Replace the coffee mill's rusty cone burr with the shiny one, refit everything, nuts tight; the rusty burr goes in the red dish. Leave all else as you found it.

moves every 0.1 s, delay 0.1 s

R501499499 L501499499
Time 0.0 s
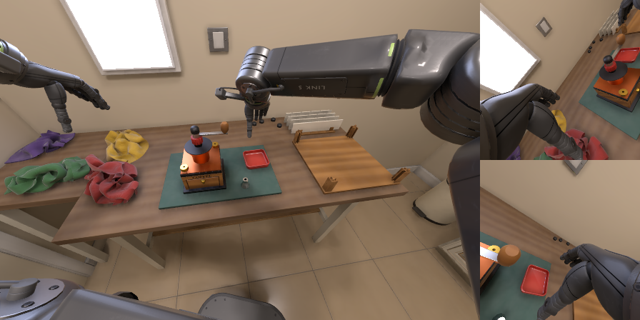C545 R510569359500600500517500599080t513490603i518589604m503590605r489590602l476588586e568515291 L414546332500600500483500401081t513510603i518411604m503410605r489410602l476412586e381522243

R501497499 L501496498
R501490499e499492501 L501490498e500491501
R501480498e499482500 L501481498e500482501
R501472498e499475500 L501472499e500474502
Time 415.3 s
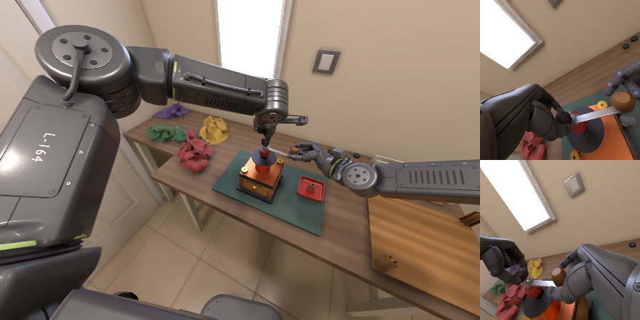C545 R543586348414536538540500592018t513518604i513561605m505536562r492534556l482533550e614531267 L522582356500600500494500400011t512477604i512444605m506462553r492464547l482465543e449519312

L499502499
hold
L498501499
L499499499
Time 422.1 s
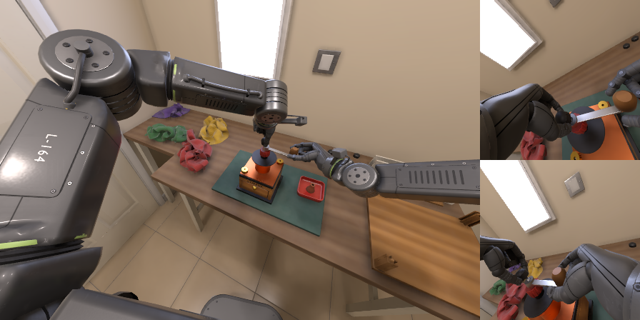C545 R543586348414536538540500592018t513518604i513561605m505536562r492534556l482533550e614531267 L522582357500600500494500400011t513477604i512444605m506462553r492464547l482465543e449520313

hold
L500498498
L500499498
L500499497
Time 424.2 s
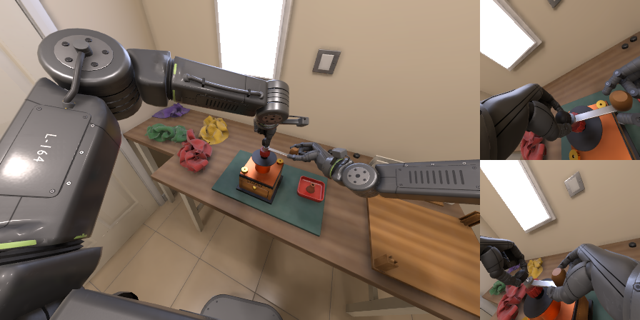C545 R543587348414536537540500592018t513518604i513561605m505536562r492534556l482533550e614531267 L522582355500600500494500400011t513477604i512444605m506462553r492464547l482465543e448520313

L499501499
L499502499
hold
hold
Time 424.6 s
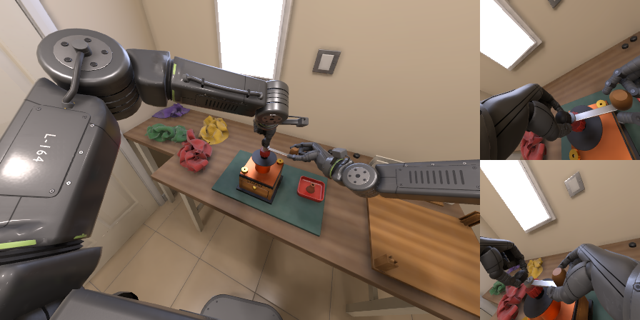C545 R543586348414536538540500592018t513518604i513561605m505536562r492534556l482533550e614531267 L522582355500600500494500400011t513477604i512444605m506462553r492464547l482465543e448520313

hold
L498500499
L497499499
hold
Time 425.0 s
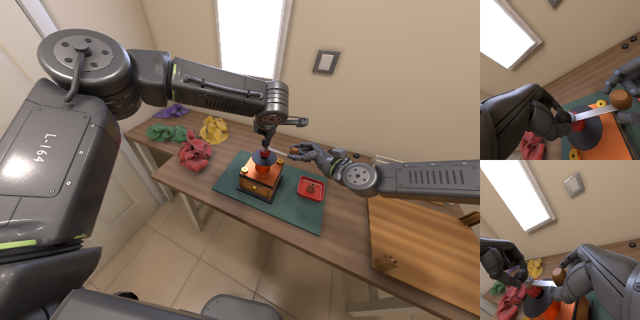C545 R543586348414536538540500592018t513518604i513561605m505536562r492534556l482533550e614531267 L522582355500600500494500400011t513477604i512444605m506462553r492464547l482465543e448520313

L498498499
L497498498
L498499499
L498501499
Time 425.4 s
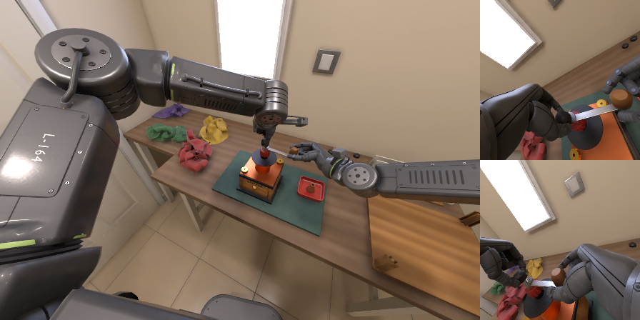C545 R543587348414536537540500592018t513518604i513561605m505536562r492534556l482533550e614531267 L521582355500600500494500400011t513477604i512444605m506462553r492464547l482465543e448520313

hold
L499502499
hold
hold
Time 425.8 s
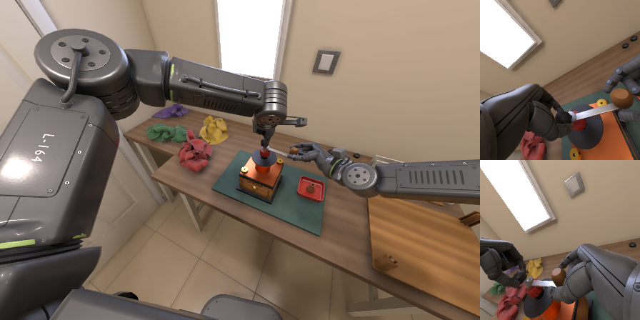C545 R543586348414536538540500592018t513518604i513561605m505536562r492534556l482533550e614531267 L521582355500600500494500400011t513477604i512444605m506462553r492464547l482465543e448520313

hold
hold
hold
hold
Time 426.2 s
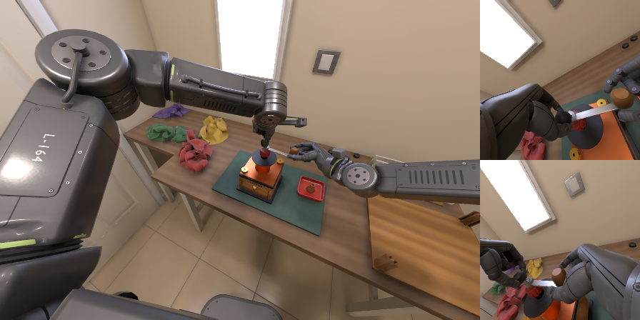C545 R543586348414536538540500592018t513518604i513561605m505536562r492534556l482533550e614531267 L521582355500600500494500400011t513477604i512444605m506462553r492464547l482465543e448520313

Lt503488497
hold
hold
hold
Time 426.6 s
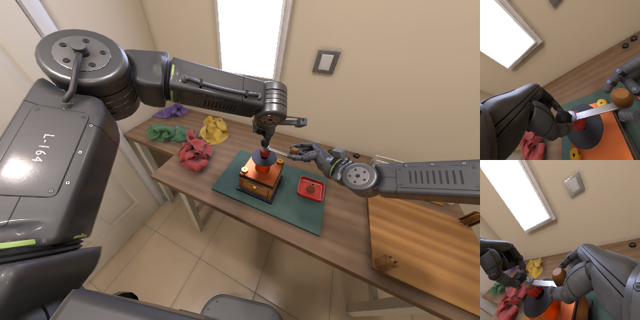C545 R543586348414536538540500592018t513518604i513561605m505536562r492534556l482533550e614531267 L521582355500600500494500400012t514477604i512445605m506462553r492464547l482465543e448520313

L500501499
L499500499t500488497
L498499500
hold
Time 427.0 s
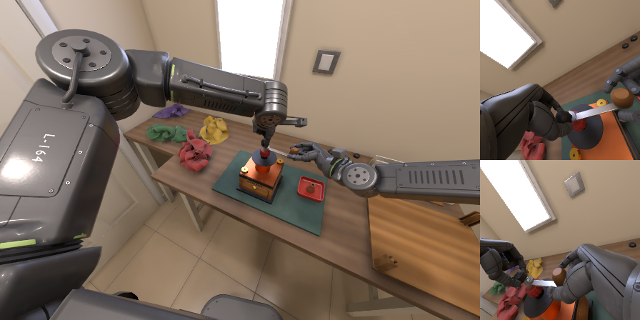C545 R543586348414536538540500592018t513518604i513561605m505536562r492534556l482533550e614531267 L521582355500600500494500400012t514477604i512444605m506462553r492464547l482465543e448520313

L498499500
L497498500
L498499500
L499500499
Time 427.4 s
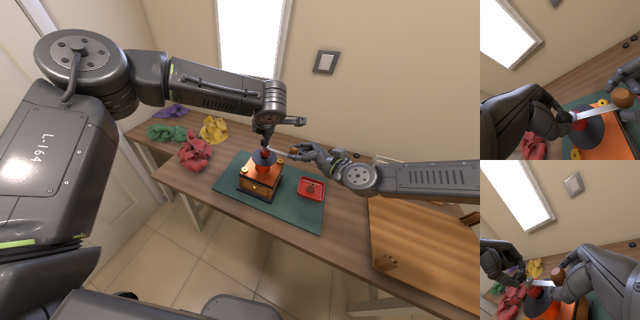C545 R543586348414536538540500592018t513518604i513561605m505536562r492534556l482533550e614531267 L521582356500600500494500400012t514477604i512444605m506462553r492464547l482465543e447520313

hold
hold
hold
L499497499
L499494499
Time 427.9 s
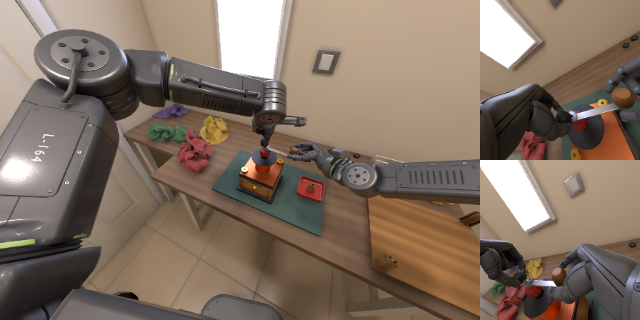C545 R543586348414536538540500592018t513518604i513561605m505536562r492534556l482533550e614531267 L521582356500600500494500400012t514477604i512444605m506462553r492464547l482465543e447520313

L499492499
L499492499
L499494499t499488497
hold
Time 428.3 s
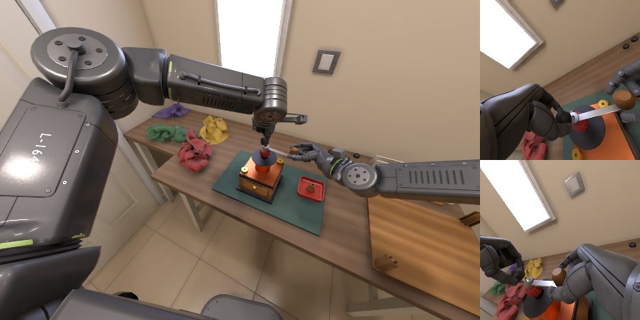C545 R543586348414536538540500592018t513518604i513561605m505536562r492534556l482533550e614531267 L521580356500600500494500400012t514477604i512444605m506462553r492464547l482465543e447520312

hold
hold
hold
L501499499
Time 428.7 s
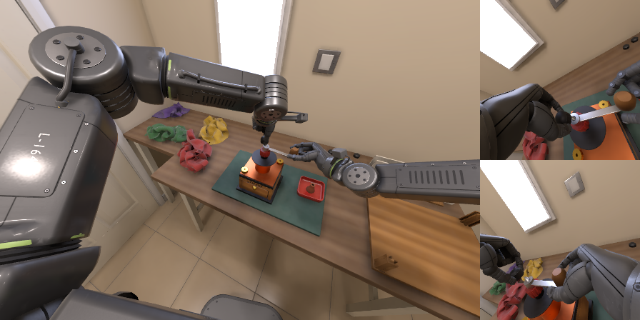C545 R543586348414536538540500592018t513518604i513561605m505536562r492534556l482533550e614531267 L521580356500600500494500400012t512477604i512444605m506462553r492464547l482465543e447520312

L503500500
L505501500
L505502501
L503503500
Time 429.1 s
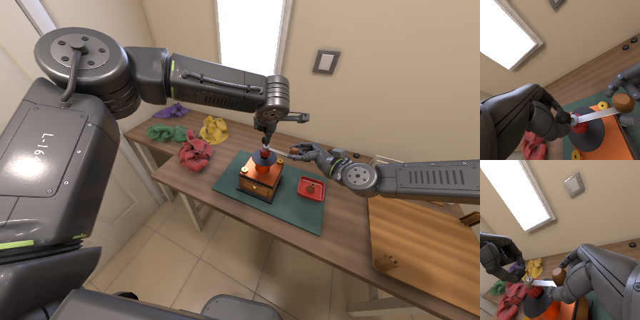C545 R543586348414536538540500592018t513518604i513561605m505536562r492534556l482533550e614531267 L523580356500600500494500400012t512477604i512444605m506462553r492464547l482465543e449520313

L501503499
L500503499
L499503499t502488497
L499504499
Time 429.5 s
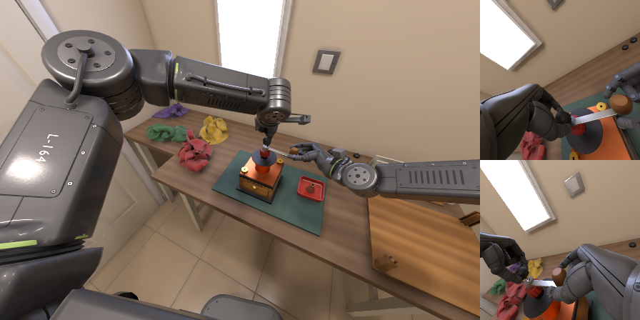C545 R543586348414536538540500592018t513518604i513561605m505536562r492534556l482533550e614531267 L523581356500600500494500400012t512477604i512444605m506462553r492464547l482465543e449521313

L499505499
L499505499
L499504499
L499503499
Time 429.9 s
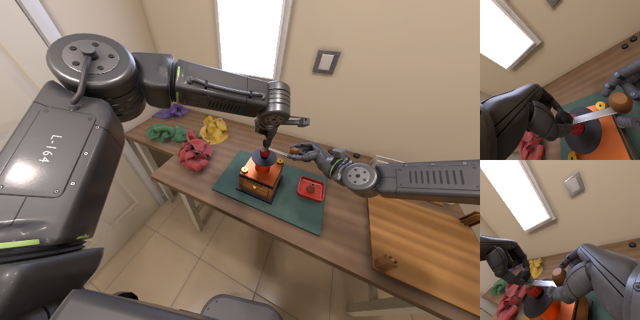C545 R543586348414536538540500592018t513518604i513561605m505536562r492534556l482533550e614531267 L523583356500600500494500400012t512477604i512444605m506462553r492464547l482465543e450522313

hold
hold
hold
hold
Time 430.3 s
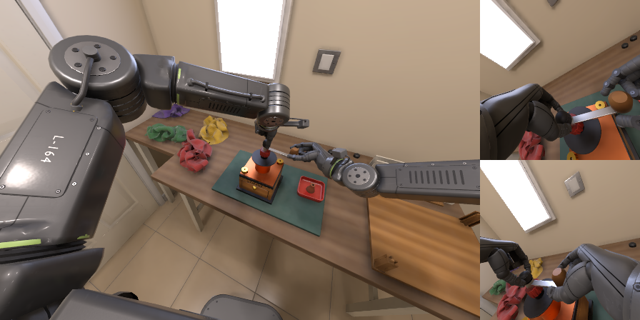C545 R543587348414536538540500592018t513518604i513561605m505536562r492534556l482533550e614531267 L523584356500600500494500400011t512477604i512444605m506462553r492464547l482465543e450522313

L499498498
hold
L499499499500501499500
L499499500500504499500
L499500500501515500500
L499500499500534500500e475508502
L498500498500552500500
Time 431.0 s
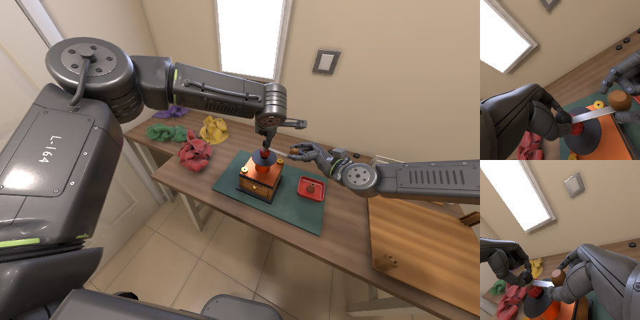C545 R543586348414536538540500592018t513518604i513561605m505536562r492534556l482533550e614531267 L523584356500600500477500403011t513477604i512444605m506462553r492464547l482465543e446523314

L498500498500562499500
L498499499501564499500
L498499499501561499500
L499499499501553499500e492535508
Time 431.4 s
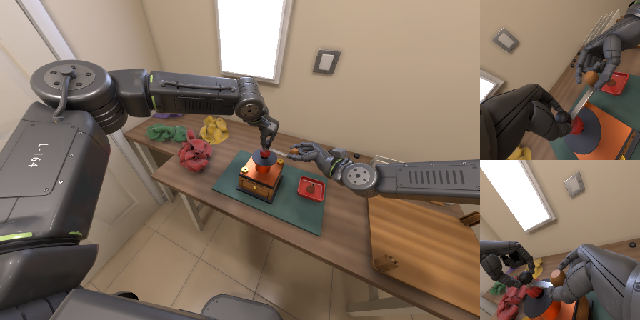C545 R543586348415536538540500592018t513518604i513561605m505536562r492534556l482533550e615531267 L523584356499600500418499443011t513477604i512444605m506462553r492464547l482465543e435532316

L499499499500541499500
L499500499500528499500t500494498i501507498
Lt500499500i500501500
L499500498500501499500t500501500i500499500
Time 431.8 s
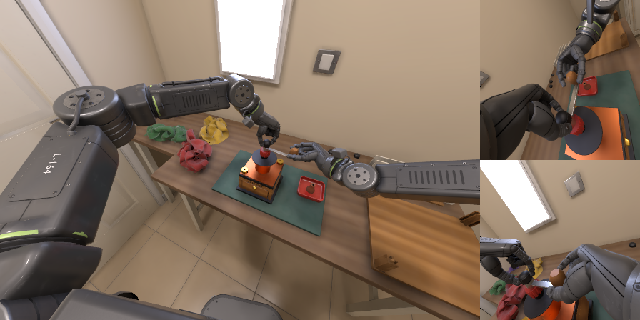C545 R543586348415536538540500592018t513518604i513561605m505536562r492534556l482533550e615531267 L523584356500600500402500478012t514478604i512444605m506462553r492464547l482465543e434540317

L499500498500488500500t500502500i500498500e499490498
L500500499500473500500i500498500
L500499499500456500500t500503500i500498500
L500499499500443500500t499506500i500495500m500501503r500501502l500501501
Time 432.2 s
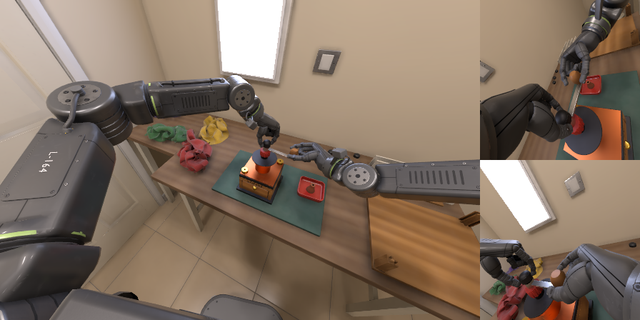C545 R543587348415536537540500592018t513518604i513561605m505536562r492534556l482533550e615531267 L523584356500600500412500453016t514480604i512441605m506462553r492464547l482465543e434534316

L500498500500435500500t499505500m500502506r500502505l500502504e527460491
L500498501501432499500m500502506r500501504l500501503
L500498502501430500500m499500506l501501505e549475494
L500499501501433500500r500500502e555482494
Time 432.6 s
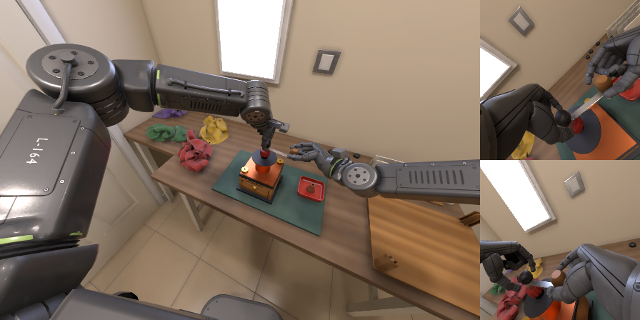C545 R543586348414536538540500592018t513518604i513561605m505536562r492534556l482533550e615531267 L523584357500600499470499405022t513485604i512437605m506464559r492466551l482467546e444522314

L499499500501438500500m500500503l500500503e559482490
L499499499501449501500t500495500i501505500m500500502r500501504l500500502e554483486
L499498499501463501500e544485485
L499498499501477501500t500495500i500505500
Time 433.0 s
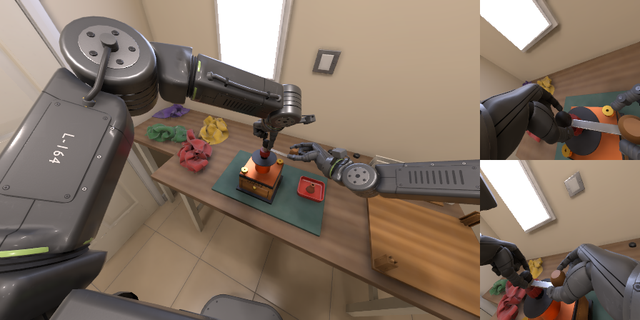C545 R543587348414536538540500592018t513518604i513561605m505536562r492534556l482533550e614531267 L523584357501600500533500405017t513481604i513440605m505464562r492467555l482467550e462516310

Lt500496500i500505500e516495494
Lt500496500i500505500
L498499499500500500500t500496500i500505500
L499500499500505500500t500498499i500503499
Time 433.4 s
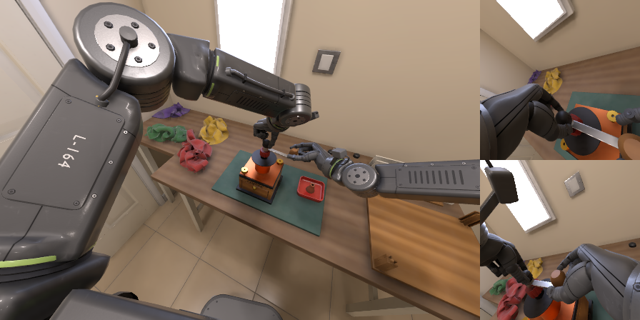C545 R543587348414536538540500592018t513518604i513561605m505536562r492534556l482533550e614531267 L523584357500600501541500409012t513479605i513444606m505463562r492467555l482467550e466515308

L499500498500514500500t500493498i501507498m500500499r500499499l500500499
L499500498500527500500t500489497i501511497m500500497r500500497l500500498
L499499498500542500500t500488497i501512497l501500498e459507510
L499499498500553500500t500488497m500500497l501500498
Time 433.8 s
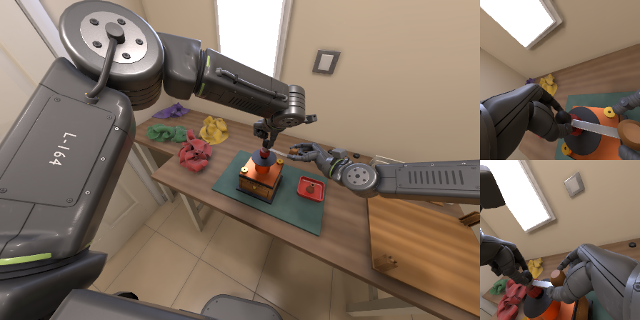C545 R543587348414536537540500592018t513518604i513561605m505536562r492534556l482533550e614531267 L523584357500600500516500401011t513478604i512445605m505463560r492467553l482467548e458515309

L498499498500561499500m500500497r500500498l501499498
L498499498500565499500i502512496r500500498l500500498
L498499498500566499500m500500497r500500498l500500498e454528509
L498499498500565499500r500500498l500500498
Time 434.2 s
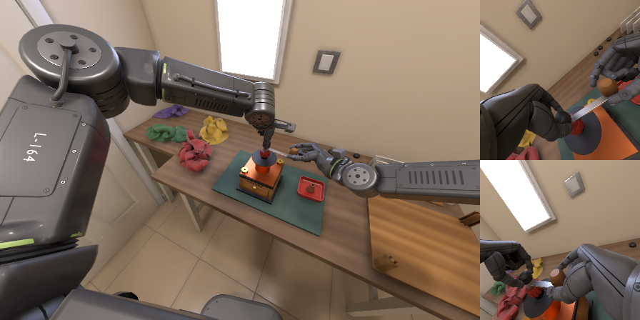C545 R543587348414536537540500592018t513518604i513561605m505536562r492534556l482533550e615531267 L523584356499600499445499417011t513478604i513445605m505463557r492467551l482467546e441522313

L498499499501561499500
L499499500501553499500m500500498r500499498l500499498
L499499500500541499500
L499499499499528499500t500493499i501507499m500500499
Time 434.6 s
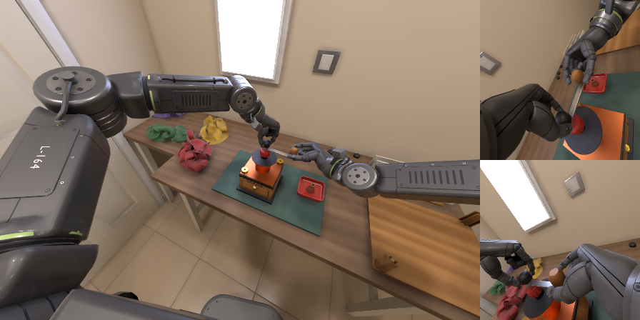C545 R543587348415536538540500592018t513518604i513561605m505536562r492534556l482533550e615531267 L523584356499600501406500467011t513478604i513445605m505463554r492466549l482466544e435534316

L499499498500515499500t500499500i500501500m500500501r500501501l500501501
L499499498500507499500t500501500i500499500
Lt500502500i500499500
Lt499502500i500499500
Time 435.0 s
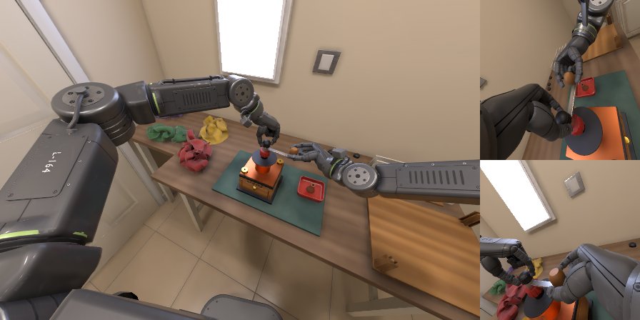C545 R543587348415536538540500592018t513518604i513561605m505536562r492534556l482533550e615531267 L523584356500600500402500480014t514479605i512443606m505463555r492467549l482467545e435538317

Lt499503500i500498500
Lt499505500i500495500m500500502r500500501l500500501
Lm500501503r500500503
Lm500500505l500499503
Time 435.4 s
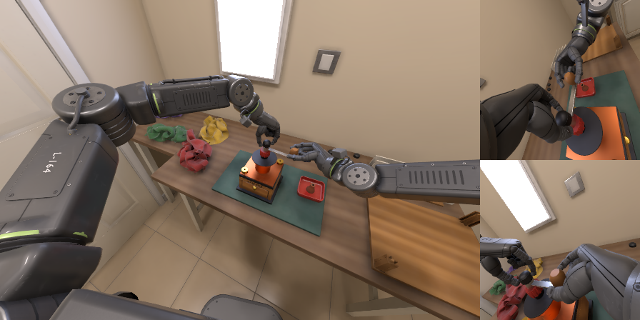C545 R543587348415536538540500592018t513518604i513561605m505536562r492534556l482533550e615531267 L523584356501600500402501480020t513484605i512439606m505464557r492467551l482467545e435538317

Li500498500m500500505l500500503
Lr499499503l501501503
Lr499499503l500501503
hold
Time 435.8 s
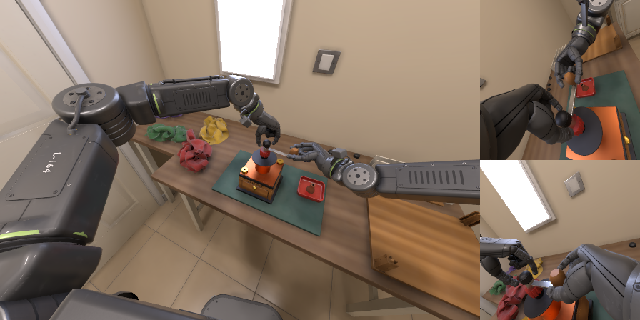C545 R543587348415536538540500592018t513518604i513561605m505536562r492534556l482533550e615531267 L523584356500600500402500480022t512485605i512436606m505464562r492466554l482468549e435538317

hold
L499500499500499500500
L499500499500496500500
L499500499500489500500e501489498
L500499499500479500500
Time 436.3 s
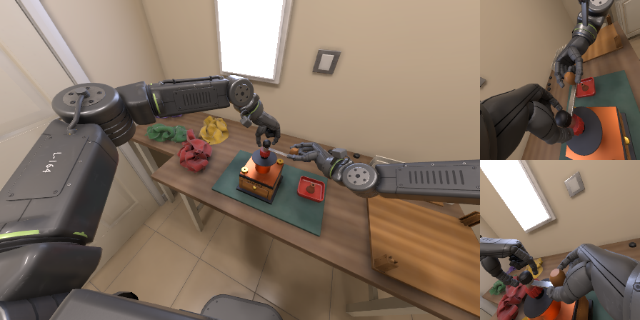C545 R543587348415536538540500592018t513518604i513561605m505536562r492534556l482533550e615531267 L523584356500600500403500478022t512485605i512436606m505464562r491466555l482468550e434537317

L500499499500463500500
L500499499500448500500
L500499499500438500500
L500498500501433500500e540458487
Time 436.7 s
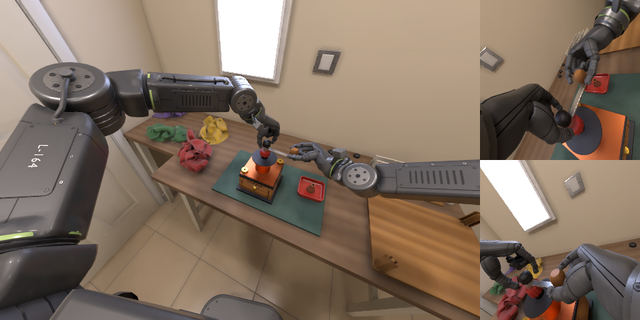C545 R543586348414536537540500592018t513518604i513561605m505536562r492534556l482533550e615531267 L523585356500600499422499437022t512485605i512436606m505464562r491466555l482468550e438524313

L500498501501430500500
L500498502502430500500
L500498501502436500500
L499499500501444500500t500497500i500504500
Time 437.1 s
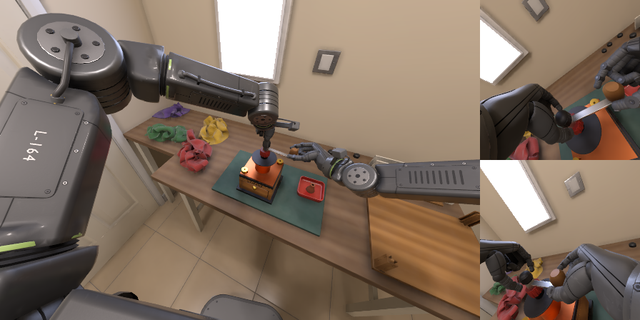C545 R543587348414536538540500592018t513518604i513561605m505536562r492534556l482533550e614531267 L523584357500600499492499400022t512485605i512436606m505464562r491466555l482468550e454516310

L499499499501458500500t500495500i500506500e540500494
L499499498500472500500t500495500i500507500e532497492
L499499498500485501500t500495500i500507500
Lt500496500i500507500
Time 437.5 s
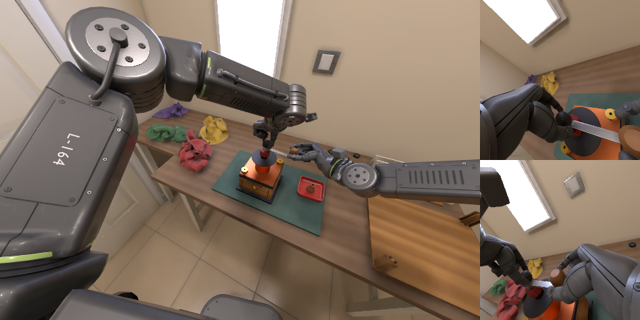C545 R543586348414536538540500592018t513518604i513561605m505536562r492534556l482533550e614531267 L523584357501600500539500408015t513480605i512443606m505464562r491466555l482468550e465515308

Lt500495500
L498500499500502500500t500496499i501506498
L499500499500510500500t501491498i502510497m500500498r500500498l501499498
L499500498500521500500t501487496i502513495m500500497
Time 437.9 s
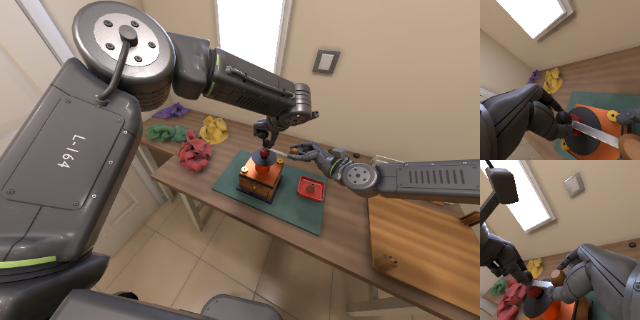C545 R543586348414536538540500592018t513518604i513561605m505536562r492534556l482533550e614531267 L523584357500600500540500408012t513479605i512445606m505464562r491466555l482468550e465514308

L499499498500536500500i502512496r500500497e465504509
L499499498500549500500t500487496i502514496m500500497l501500498e449518516
L499499498500559499500r500500498
L498499498500564499500m500500497r500500498l500500498
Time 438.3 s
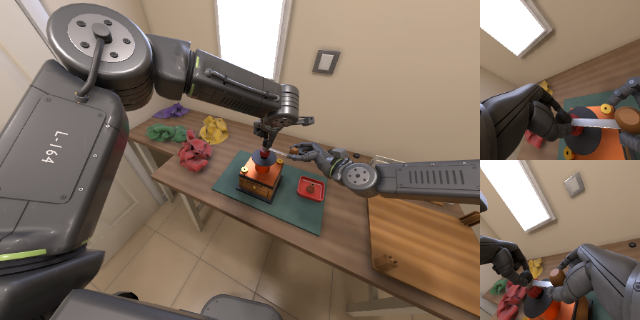C545 R543587348414536537540500592018t513518604i513561605m505536562r492534556l482533550e614531267 L523584357499600500497500400011t513478604i512445606m506463558r491466552l482467547e450518312

L498499498500566499500
L498499498500565499500m500500497r500500498l500500498
L499499498500562499500
L499499499501557499500m500500498r500499498l500499498
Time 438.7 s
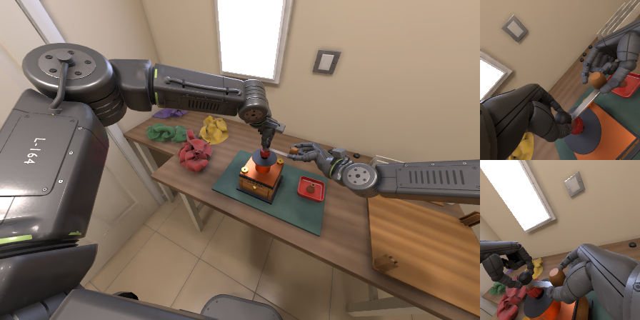C545 R543586348415536538540500592018t513518604i513561605m505536562r492534556l482533550e615531267 L523584356499600499428499430011t513478604i513446606m506463555r492466550l482467545e436529315

L499499499500546498500e495533508
L498499499500534498500t501490498i502511497m500499499l500500499
L499499498500519499500t500497499i500504499m500499500r500501500l500501500
L499499498500506500500t500501500i500499500m500500501r500501501l500501501
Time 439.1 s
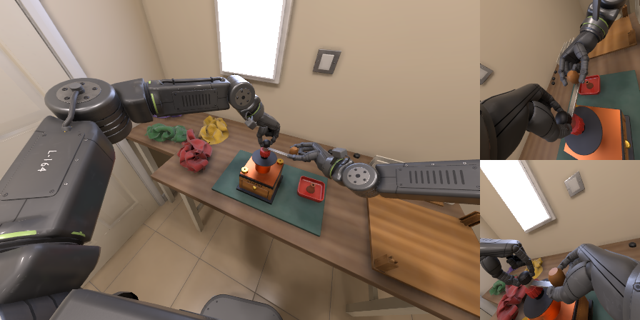C545 R543586348415536538540500592018t513518604i513561605m505536562r492534556l482533550e615531267 L523584356500600500403500475012t513478604i513446606m506463553r492465549l482466544e434538317

L500499498500492500500t499501500i500499500
L500499499500480500500t499502500i500498500
L500499500500463500500t499502500i500498500
L500500500500448500500t500505500i500493500m500500501r500500501l501500501
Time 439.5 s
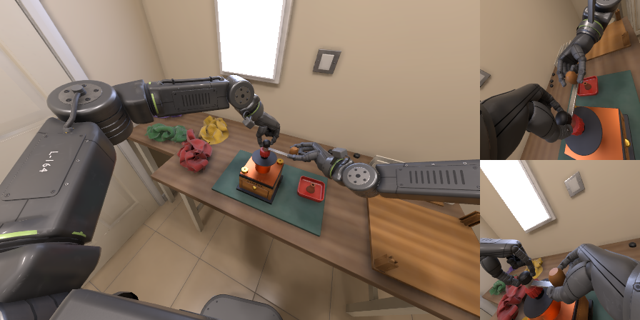C545 R543586348414536538540500592018t513518604i513561605m505536562r492534556l482533550e615531267 L523584356500600500406500465015t513480604i512443606m506463554r492466549l482467545e434534316

L500499499500438500500m500501504r500500502l501500503e525455489
L500499500500433499500t500503500m500500505
L500498501501431499500i500499499m500500505r500500502l500500503e547469491
L500499501501431500500m500500504r500500502
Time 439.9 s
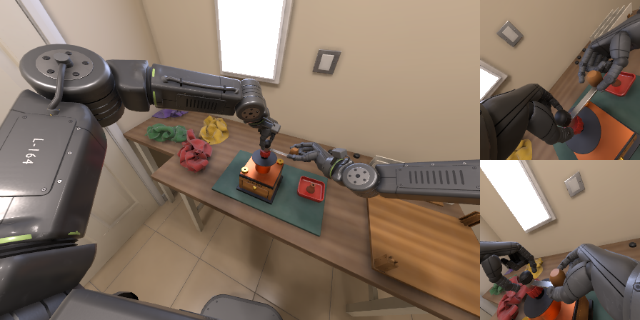C545 R543587348414536538540500592018t513518604i513561605m505536562r492534556l482533550e615531267 L523585356500600499453499412022t513485604i512437606m506464559r492466551l482467547e444521313

L499498501502435501500e556488493
L499499500501443501500t500497500i500503500r500500503l500500502e554492491
L499498499501458501500t500495500i500504500e545492489
L499499498500472500500i500504500e534492489
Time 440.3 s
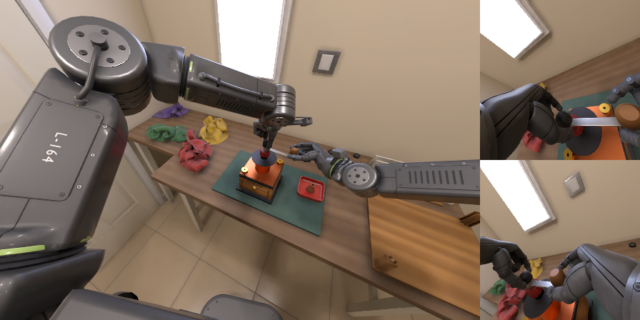C545 R543587348414536538540500592018t513518604i513561605m505536562r492534556l482533550e614531267 L523585357501600500524500403020t513483604i512438605m506464562r492467554l482467550e461516310

L499499498500485500500t500496500i500504500
L498499499t500496500i500504500
Lt500496500i500504500
L498499500500502500500t500496500i500505500
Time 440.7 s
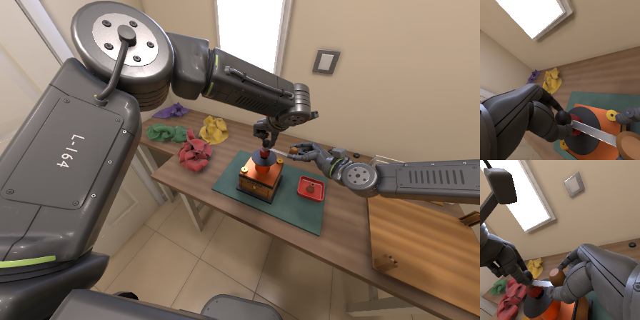C545 R543586348414536538540500592018t513518604i513561605m505536562r492534556l482533550e614531267 L523584357501600500542500409013t513479604i512443605m506464562r492466555l482467550e466514308

L499499499500510500500t500498499i501503499
L499499498500521500500t500493498i501507498m500500499r500500499l501500498
L499500498500536500500t501488497i502510497m500500497r500500497e466505509
L499500498500549500500i501511497e449518516
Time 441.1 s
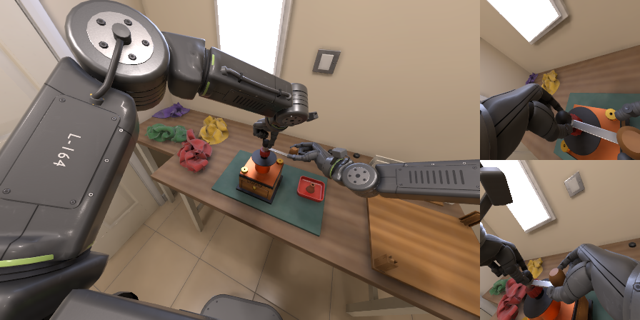C545 R543586348414536537540500592018t513518604i513561605m505536562r492534556l482533550e614531267 L523584357500600500528500404011t513478604i513444605m506464561r492466555l482467549e460514309

L499499498500559500500i502511497m500500497l501500498
L498499498501564499500t500489497i502512497m500500497r500500498
L498499498501566499500r500500498l500500498
L498499498501565499500m500500497r500500498l500500498
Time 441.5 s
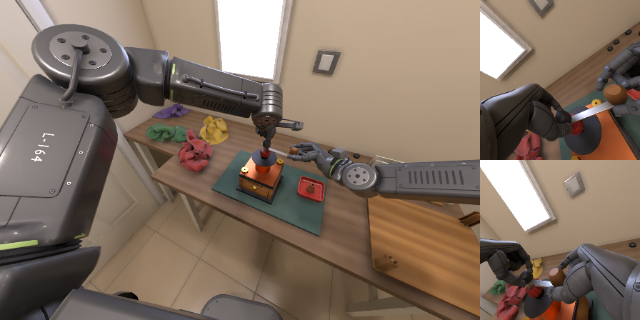C545 R543587348415536538540500592018t513518604i513561605m505536562r492534556l482533550e615531267 L523585356499600499460499408010t514477604i513444605m506464557r492467552l483467547e441523313

L498499498500562499500
L498499499500557499500m500500498r500500498l500500498
L499499499500546498500
L499499499500534498500m500499498r500499498l500499498
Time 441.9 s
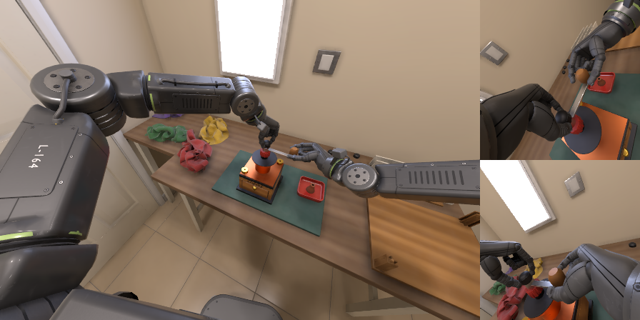C545 R543587348415536538540500592018t513518604i513561605m505536562r492534556l482533550e615531267 L523585356499600500410499457010t514477604i513444605m506464554r492467550l482467545e434535316

L499499498500520499500
hold
L500499498
L500499499500501500500t499490497m500499500r499499499l500499499
